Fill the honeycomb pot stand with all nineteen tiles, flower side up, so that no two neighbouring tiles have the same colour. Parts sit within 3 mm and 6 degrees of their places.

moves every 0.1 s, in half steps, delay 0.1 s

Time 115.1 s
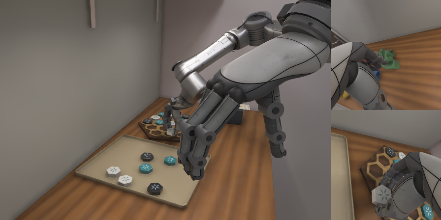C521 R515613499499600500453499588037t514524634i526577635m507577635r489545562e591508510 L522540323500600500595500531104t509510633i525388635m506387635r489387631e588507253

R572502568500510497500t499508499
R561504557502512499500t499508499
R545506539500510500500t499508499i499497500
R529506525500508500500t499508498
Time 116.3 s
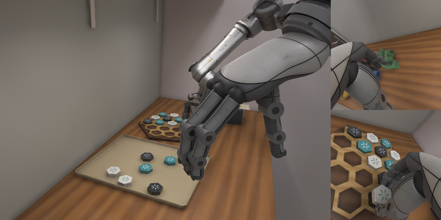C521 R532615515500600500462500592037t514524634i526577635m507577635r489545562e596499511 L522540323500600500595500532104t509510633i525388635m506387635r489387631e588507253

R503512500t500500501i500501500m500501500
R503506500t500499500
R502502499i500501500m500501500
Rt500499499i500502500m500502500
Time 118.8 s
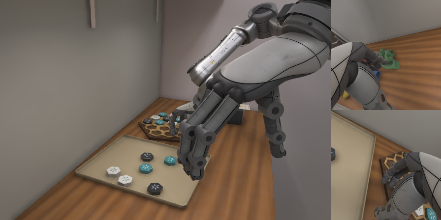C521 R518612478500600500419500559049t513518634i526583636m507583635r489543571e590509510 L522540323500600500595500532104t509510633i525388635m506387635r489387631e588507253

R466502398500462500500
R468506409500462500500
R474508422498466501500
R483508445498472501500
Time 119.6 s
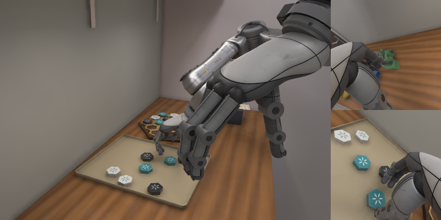C521 R509615454500600500404500527049t513518634i526583636m507583635r489543571e582521507 L523540323500600500595500531104t509510633i525388635m506387635r489387631e588507253

hold
R504512499
R504524499501498502500
R504528499
R502520499t500503500i500498500m500499500
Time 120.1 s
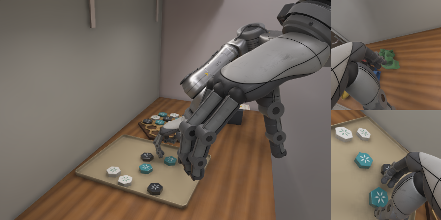C521 R509619455500600500403500526049t513518634i526583636m507583635r489543571e582524507 L522540323500600500595500532104t509510633i525388635m506387635r489387631e588507253

R503514498t501506500i500495500m500495500
R503506498i500495500
Rt501505500i500495500m500495500
R503498500t501505500i500495500m500495500
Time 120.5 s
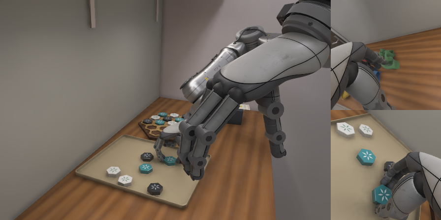C521 R509622454500600500403500526039t514523635i526579636m507579635r489543571e582526506 L522540323500600500595500532104t509510633i525388635m506387635r489387631e588507253

Rt500500499i500499500m500495500
Rt500504499i499498500m500499500
R502496499t501509498i499497499m500499499r500500497
R502488499t501510498
R503478500500502500500t501509499i500496499m500497499r500500497
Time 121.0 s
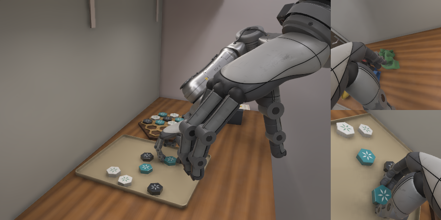C521 R509622454500600500404500526037t514524634i525577636m507578635r489543569e582526506 L522540323500600500595500532104t509510633i525388635m506387635r489387631e588507253

R502468503500504500500t500507499r500500497
R504464509500508500500t500507499r500500497
R507466530500518500500t500507499r500500497
R509472556500528500500
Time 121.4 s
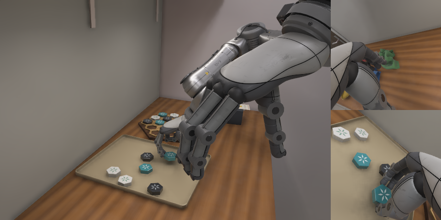C521 R509616456500600500405500531037t514525634i526578636m507578635r489543566e583520507 L522540323500600500595500532104t509510633i525388635m506387635r489387631e588507253

R512482579500534500500t500507499r500501498
R516490594500538500500
R516494601500540500500
R516496604500540500500t500508499r500501499
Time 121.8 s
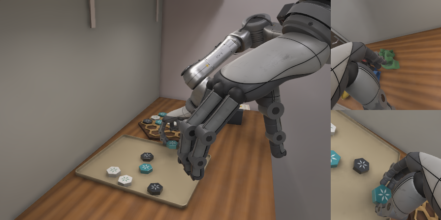C521 R512613473500600500416500554037t514525634i526577635m507578635r489544563e588513510 L522540323500600500595500531104t509510633i525388635m506387635r489387631e588507253

R516496601502538499500
R516498601502538499500
R516498601502540499500
R516500601501540502500
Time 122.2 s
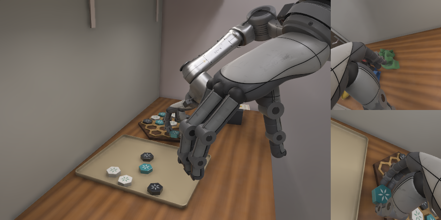C521 R515613495500600500434500575037t514525634i526577635m507578635r489545562e592507510 L522540323500600500595500532104t509510633i525388635m506387635r489387631e588507253

R514502592501538502500
R514504578500534500500
R511506557502528499500
R508506537503520500500
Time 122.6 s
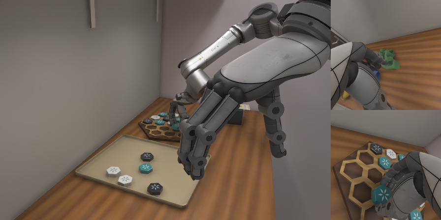C521 R517614511500600499453501588037t514525634i526577635m507578635r489545562e593507511 L522540323500600500595500532104t509510633i525388635m506387635r489387631e588507253

R505502516503510500500
hold
hold
R503498498500500500500
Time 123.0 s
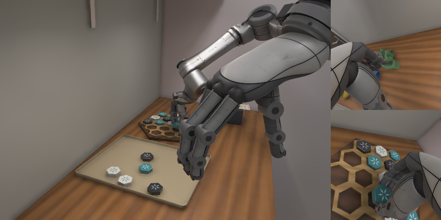C521 R518615517500600500462500592037t514525634i526577635m507578635r489545562e592508511 L522540323500600500595500532104t509510633i525388635m506387635r489387631e588507253

R502498499
hold
hold
R503504498t500507498r500501499
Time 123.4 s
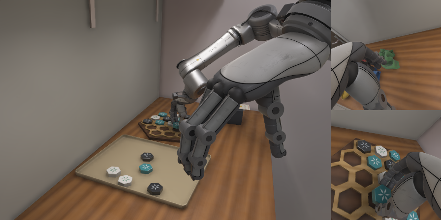C521 R518615517500600500462500592037t514525634i526577635m507578635r489545562e592508511 L522540323500600500595500532104t509510633i525388635m506387635r489387631e588507253

R505512496500502500500t500506499i500497499
R503516498t500502500i500499500m500499500r500499500
R502512499t500500501i500501500m500501500r500499501
R502506499t500499500
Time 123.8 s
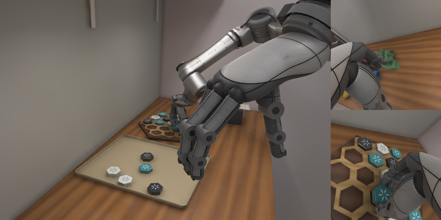C521 R518618516500600500463500593038t514523635i526578636m507578635r489545562e592511511 L522540323500600500595500532104t509510633i525388635m506387635r489387631e588507253

R503502498i500501500m500501500
Rt500499499i500501500m500502500
R504496499t500498500i500503500m500504500
R503494500m500504500
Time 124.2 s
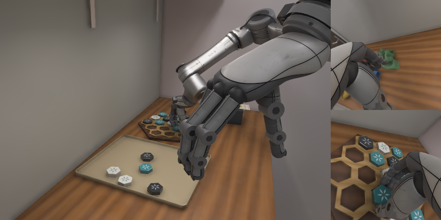C521 R518619516500600500463500593042t514522634i526580635m507580635r489545563e592511511 L523540323500600500595500532104t509510633i525388635m506387635r489387631e588507253

R503492500
R502494499t500499500m500503500
Rm500502500
hold
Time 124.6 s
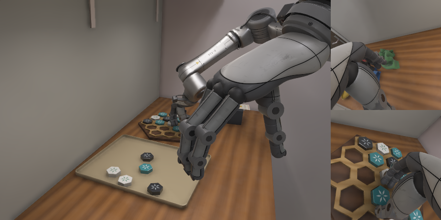C521 R518618516500600500463500593045t514521635i526581635m507583635r489545563e592511511 L522540323500600500595500532104t509510633i525388635m506387635r489387631e588507253

Rm500500501
R502496499
R502492499
R502486499t500498500i500501500m500502500r500500501
R501480494500496500500t500497500i500502500r500499504
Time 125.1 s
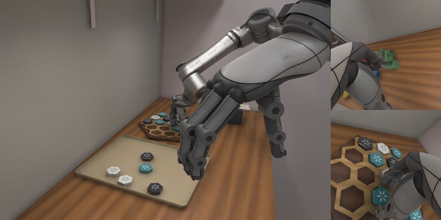C521 R518617516500600500463500593046t514520634i526581635m507583636r489545563e592510511 L522540323500600500595500532104t509510633i525388635m506387635r489387631e588507253

R498476487500492500500m500500499r500499506
R489478468501484502500t500499500r500499506
R477482450501478502500
R466488428500476500500r500500502
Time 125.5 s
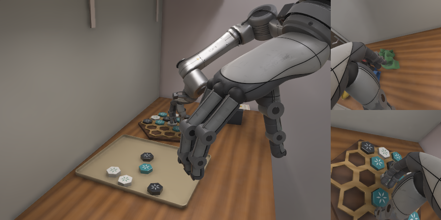C521 R516613512500600501455499589049t513518634i526583635m507583635r489544569e592508511 L523539323500600500595500532104t509510633i525388635m506387635r489387631e588507253

R456492413500474500500
R455496404500474500500r500500501
R455496404498474501500
R455496404498474501500
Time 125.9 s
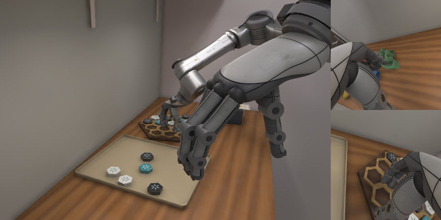C521 R506612494500600501440500580049t513518634i526583635m507583635r489544571e586516509 L522540323500600500595500532104t509510633i525388635m506387635r489387631e588507253

R455498404500474500500
R454500402500476500500
R453502405498476501500
R458506414498474501500
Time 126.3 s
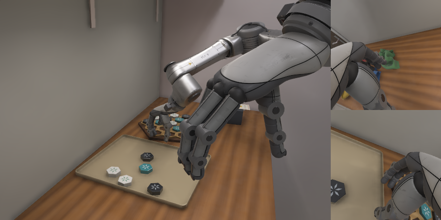C521 R497613477500600500428500569049t513518634i526583635m507583635r489544571e580523505 L523539323500600500595500532104t509510633i525388635m506387635r489387631e588507253

R467508427500474500500
R477508447501478502500
R486506465500484503500
R495504484498490501500
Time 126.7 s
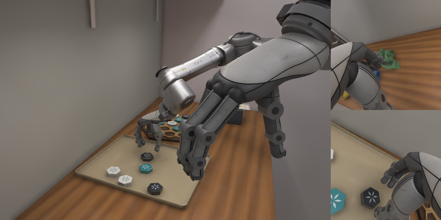C521 R489614462501600501417500555049t513518634i526583635m507583635r489544571e573531500 L522540323500600500595500532104t509510633i525388635m506387635r489387631e588507253

hold
hold
hold
R503512498
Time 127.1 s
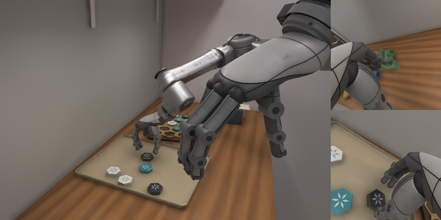C521 R488615460500600500414500552049t513518634i526583635m507583635r489544571e573532500 L522540323500600500595500532104t509510633i525388635m506387635r489387631e588507253

R503524498
R504528499
R503520500t500503500i500498500m500499501
R503514500t501506500i500495500m500496501
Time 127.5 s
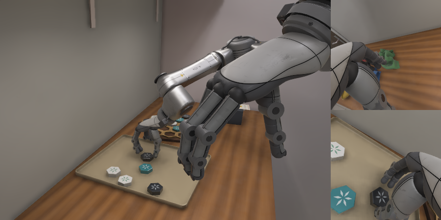C521 R488619459500600500414500552049t513518634i526583635m507583635r489544571e572534499 L522540323500600500595500532104t509510633i525388635m506387635r489387631e588507253

R502506499i500495500m500495500
Rt501506500i500495500m500494500
Rt501505500i500495500m500494500
Rt500501500i499499500m500499500
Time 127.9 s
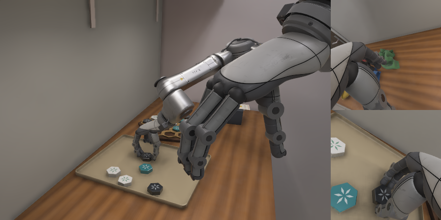C521 R488622460500600500414500552038t514524635i526578636m507578636r489544571e572536499 L522540323500600500595500532104t509510633i525388635m506387635r489387631e588507253

Rt500505499i499498500m500498499r500500499
Rt501509498i499497499m500497498r500500497
R504488499t501508498
R503478500t501509498i500495499m499495499r500500497
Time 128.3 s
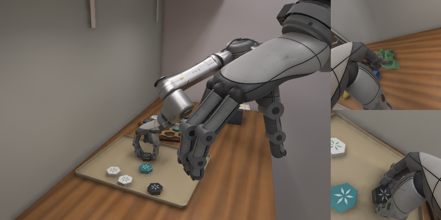C521 R488621460500600500414500552037t514525634i525577635m507577635r489544569e572535499 L522540323500600500595500532104t509510633i525388635m506387635r489387631e588507253

R502466503500504500500t501508498r500500497
R506464511500508500500t500508499r500500497
R511466532500514500500t500509499r500500497
R517472552500522500500
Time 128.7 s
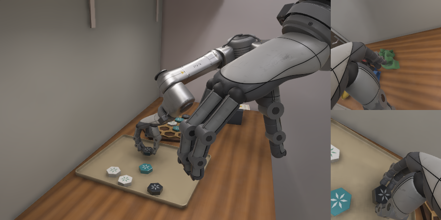C521 R489615463500600500417500556036t514524634i526577635m506577636r489544565e573531501 L522540323500600500595500531104t509510633i525388635m506387635r489387631e588507253

R523482573500526500500t500509499m500496499r500501498
R525488589500526500500t500509498
R527494595500524500500t500509498r500501499
R527496595502524499500t500509498r500501499
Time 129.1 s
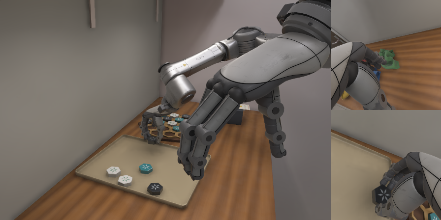C521 R494613480500600500429500570036t514524634i526577635m507577636r489545563e579524505 L522540323500600500595500531104t509510633i525388635m506387635r489387631e588507253

R527496595502526499500t500509498
R527496595501526502500t500509498
R527498595501526502500t500509499
R527500592502524499500t500509499
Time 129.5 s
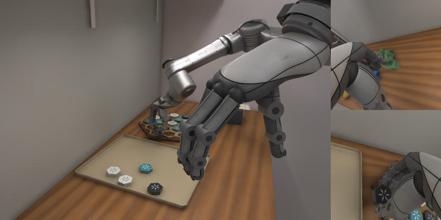C521 R499613500500600500443500582036t514524634i526577635m507577636r489545562e585519508 L522540323500600500595500532104t509510633i525388635m506387635r489387631e588507253

R525502586502524499500t500509499
R522504579501524502500t500509498
R518506557501522502500t500509498
R511506534500518500500t500509498
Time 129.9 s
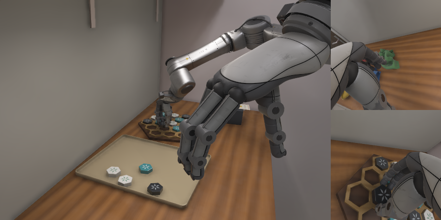C521 R503614516500600500458500591036t514524634i526577635m507577636r489545562e587517509 L522540323500600500595500531104t509510633i525388635m506387635r489387631e588507253

R508502514500510500500t500509498
Rt500509498
Rt499509498
Rt499509499
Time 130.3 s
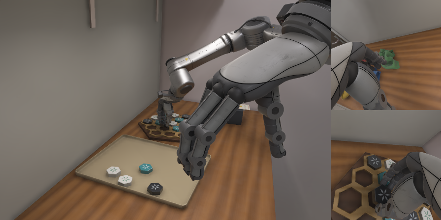C521 R504615518500600500462500592036t514524634i526577635m507577636r489545562e587518509 L522540323500600500595500532104t509510633i525388635m506387635r489387631e588507253

R502498499t499509499
R502506499t499509499
R502514499t499507499i500497500m500497499
R503514498t500502500i500499500m500499500
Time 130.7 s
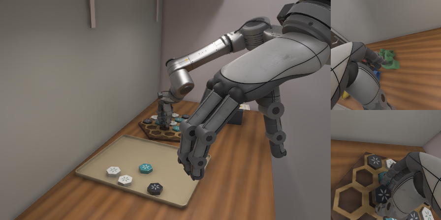C521 R504617518500600500462500592037t514524635i526577636m507577636r489545562e587519509 L522540323500600500595500532104t509510633i525388635m506387635r489387631e588507253

R503510498t500499500i500501500m500501500
R502506499
Rt500499500i500501500m500501500
Ri500501500m500501500
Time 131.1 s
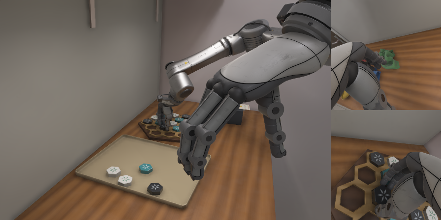C521 R503619518500600500462500592040t514522635i526578636m507578636r489545562e586521509 L522540323500600500595500532104t509510633i525388635m506387635r489387631e588507253

Rt500497500i500503500m500504500
R504494499
R504492499m500504500
Rm500503500
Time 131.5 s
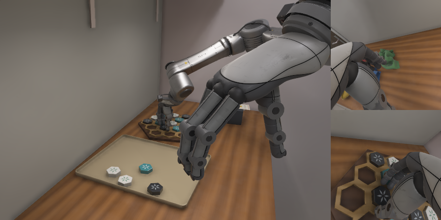C521 R504618518500600500462500592045t513520635i526581636m507581635r489545562e586520509 L522540323500600500595500532104t509510633i525388635m506387635r489387631e588507253

Rm500501500
hold
Rm500500501
R502496499
R502490499
R502486499500498500500t500499500i500501500m500501500
R501480494500496500500t500498499i500502499m500502499r500499504
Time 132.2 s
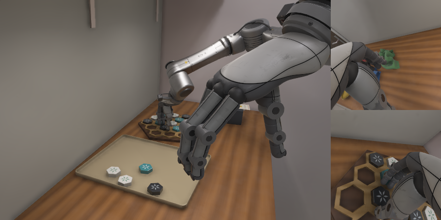C521 R504618518500600500462500592046t513519635i526581636m507582636r489545562e587520509 L522540323500600500595500532104t509510633i525388635m506387635r489387631e588507253

R498476487500494500500r500499506
R489476468500490500500t500499500i500501500r500499506
R479482449500486500500r500499505
R468490429500484500500
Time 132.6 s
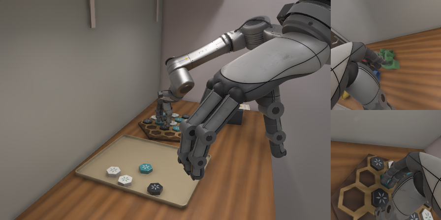C521 R502613514500600500456500590050t513518634i526583635m507584635r489544569e586518509 L523539323500600500595500532104t509510633i525388635m506387635r489387631e588507253

R462492413500482500500t500501500
R460494407500482500500r500500501
R460496407500482500500
R458498409500484500500
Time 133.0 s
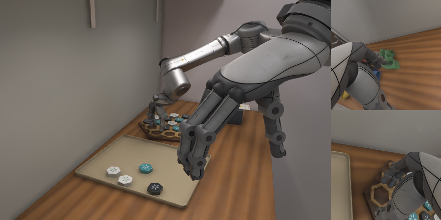C521 R494612499500600500447500585049t513518634i526583635m507584635r489543571e581522506 L522540323500600500595500532104t509510633i525388635m506387635r489387631e588507253

R458498409498484501500
R460498407500482503500
R460498407501482502500
R460498407500482500500
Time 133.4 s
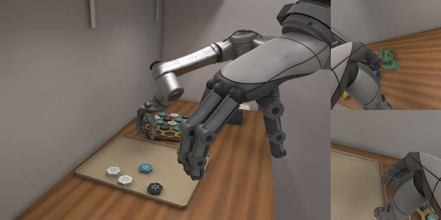C521 R484613478500600500435500576049t513518634i526583635m507584635r489543571e571531499 L522540323500600500595500532104t509510633i525388635m506387635r489387631e588507253

R458496409500482500500
R458496409498482501500
R460498407498484501500
R460500407500484500500
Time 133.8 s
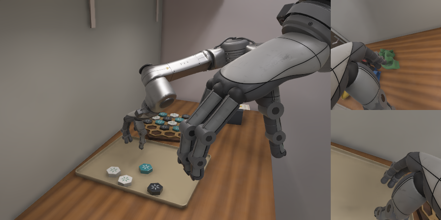C521 R475612459500600500426500567049t513518634i526583635m507584635r489543571e562537489 L522540323500600500595500532104t509510633i525388635m506387635r489387631e588507253

R461502409501482502500
R464504417501482502500
R467506427500484503500
R477508447498484501500
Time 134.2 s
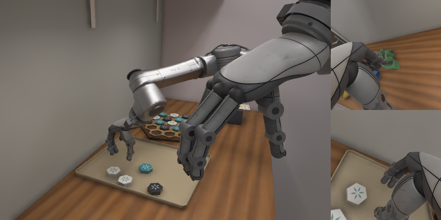C521 R466614441500600501418500558049t513518634i526583635m507584635r489543571e553541478 L522540323500600500595500532104t509510633i525388635m506387635r489387631e588507253

R487508467498486501500
R496504485
R501500494
hold
